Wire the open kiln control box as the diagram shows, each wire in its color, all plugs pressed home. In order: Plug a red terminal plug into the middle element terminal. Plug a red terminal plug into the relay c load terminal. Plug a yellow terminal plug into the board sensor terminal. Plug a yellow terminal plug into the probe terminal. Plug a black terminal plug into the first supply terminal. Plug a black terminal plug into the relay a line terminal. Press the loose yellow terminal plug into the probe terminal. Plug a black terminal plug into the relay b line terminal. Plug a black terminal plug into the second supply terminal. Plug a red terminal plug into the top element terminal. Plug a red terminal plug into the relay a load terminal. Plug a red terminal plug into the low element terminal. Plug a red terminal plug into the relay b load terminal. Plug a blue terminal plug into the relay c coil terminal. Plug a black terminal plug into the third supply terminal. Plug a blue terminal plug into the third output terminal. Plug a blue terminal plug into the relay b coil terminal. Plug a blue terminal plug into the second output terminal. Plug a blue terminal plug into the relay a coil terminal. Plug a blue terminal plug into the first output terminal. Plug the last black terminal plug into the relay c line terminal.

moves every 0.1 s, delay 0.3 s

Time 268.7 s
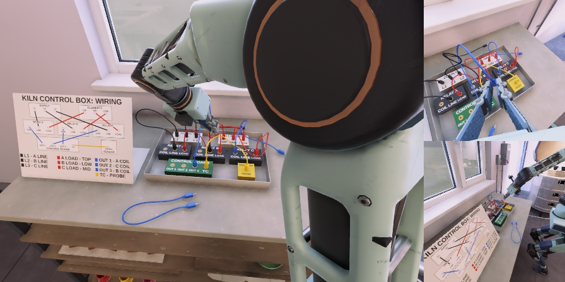C539 R495595387538577551588488453011e516510285

R491547525
R499541517
R503530510
R504522506
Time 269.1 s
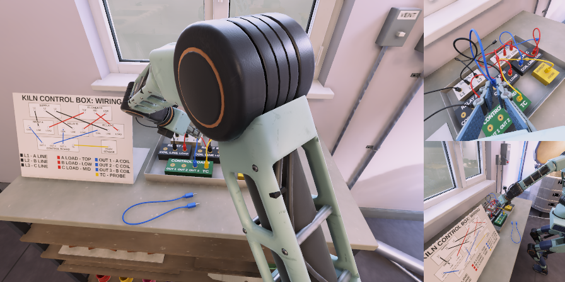C539 R484614399537574555583499445011e504520298

R503511502
hold
hold
hold
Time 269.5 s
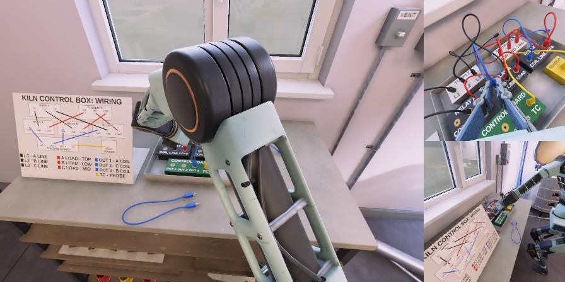C539 R485624402537574556584500446011e502524302

R500501500
hold
hold
R500501500
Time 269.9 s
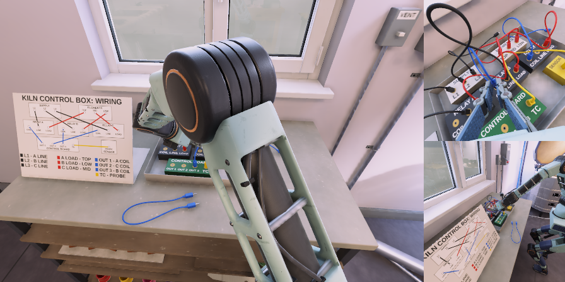C539 R485624402537574556584500446011e502524302

hold
R500501500
hold
hold
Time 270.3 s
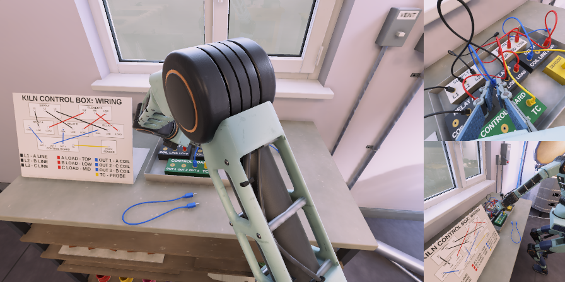C539 R485624402537574556584500446011e502524302

hold
R500502500
R500503499
R500504499
R500504500
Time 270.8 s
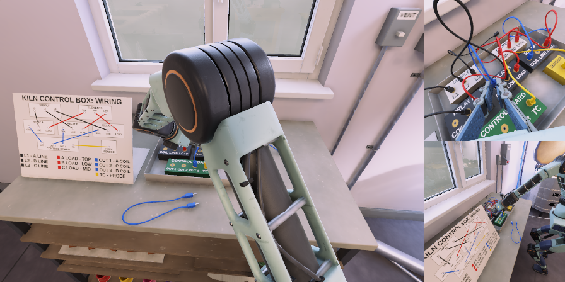C539 R485625402537574556584500446011e501524303

R500505500
R500504500
R500504500
R500504500
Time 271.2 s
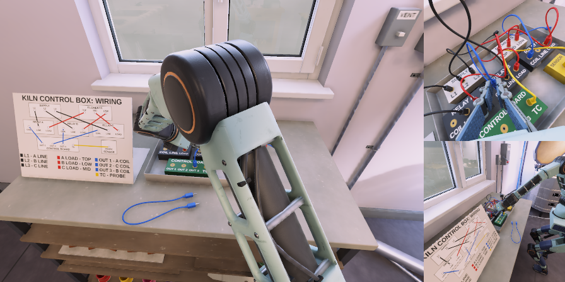C539 R485626402537574556584500446011e501525303

R500503500
hold
hold
R500505500
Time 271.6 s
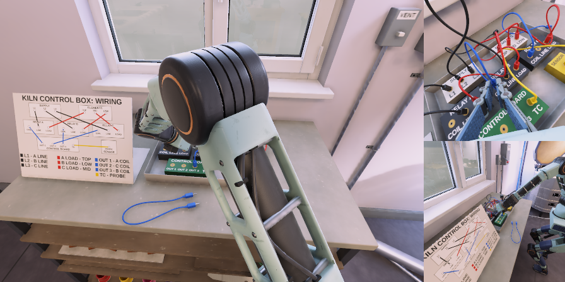C539 R485628402537574556584500446011e500525303

R500509500
R500512500
R500512500
R500514500499500501500e501505506
R500515500
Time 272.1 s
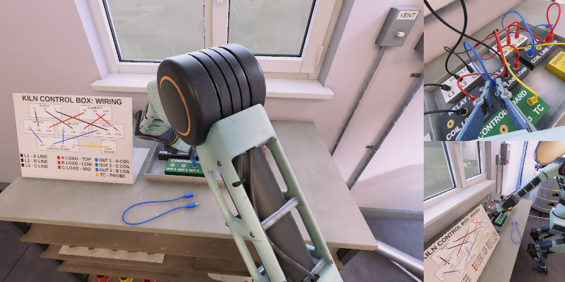C539 R485629402537574557584500446011e499526304

hold
hold
R500507500
R500502500
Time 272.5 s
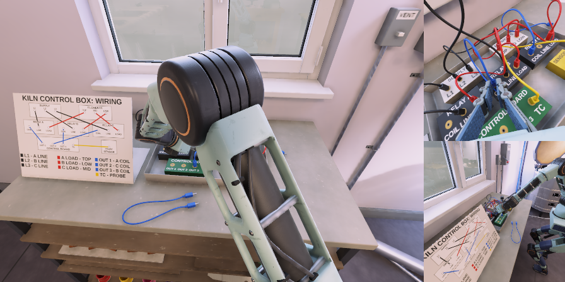C539 R485630402537573557584500445011e499527305

R500500500
R500499500
hold
hold
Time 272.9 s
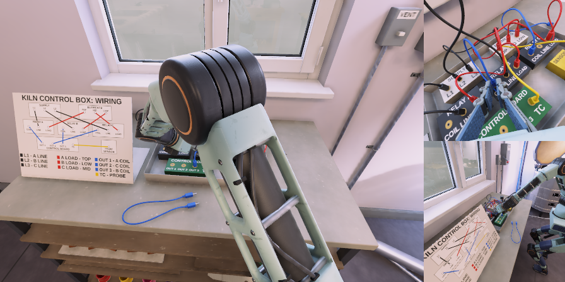C539 R485630402536574556584500446011e500526304

R500500500500500500510
R500500500500500500506
hold
hold
R498497497
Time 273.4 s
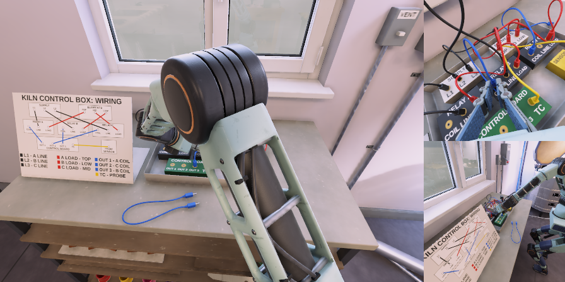C539 R485630402536574556584500446015e500526304

R496493494
R493487489
R491481486
R489475482
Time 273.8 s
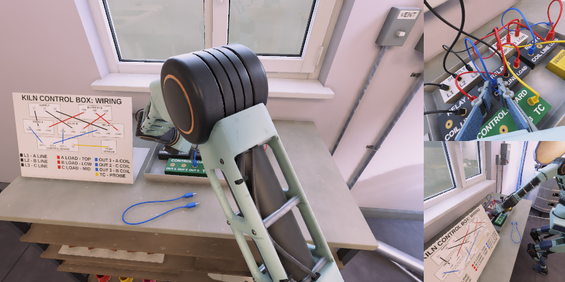C539 R485629401536574556584500446017e501525303

R486472479
R484469476
R483466474
R484463474
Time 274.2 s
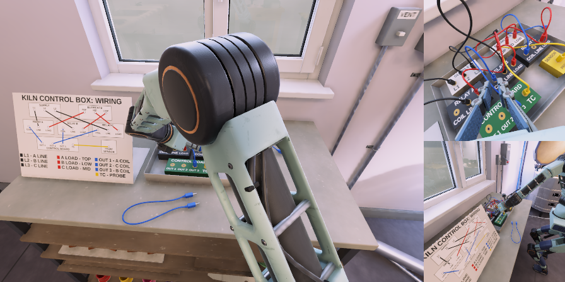C539 R481620394536574556584500446017e502520296

R486461477
R493459487498499500500
R503457496495497500500
R514459504490493501500
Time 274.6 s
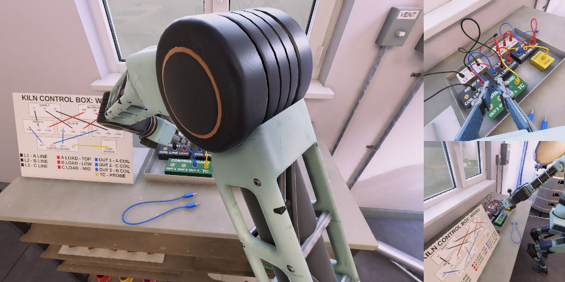C539 R474605383536574556584501446017e506514288

R521464507486489501500
R526471509484486502500
R528478510484484502500
R531483512484483501500
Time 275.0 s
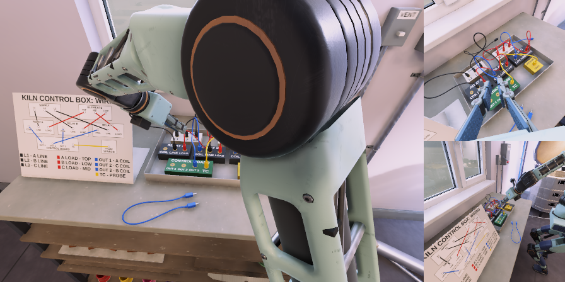C539 R476587382531580551588496453017e514510284

R534487513484482501500
R536491514484480501500
R539495515485478500500
R543499517485476500500
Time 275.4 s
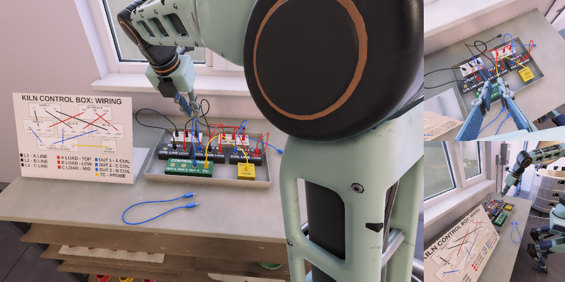C539 R489578386519591537597490477017e522509287

R546503518485475500500
R548507519486474499500
R550512520487472497500
R550518520488472496500
